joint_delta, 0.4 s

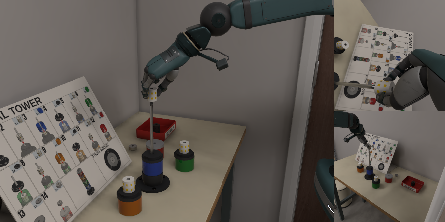R joints -6 2 100 30 -47, 611 48 265, 37 -40 -84, 74 67 0, 11, tips 15 28 124, 15 63 125, 7 45 62. Torso joints 480. Camera 483 840 506, 11 -93 -34, -99 -11 0

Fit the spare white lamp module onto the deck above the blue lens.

R500503514483500489t502517495i502485495m500500500
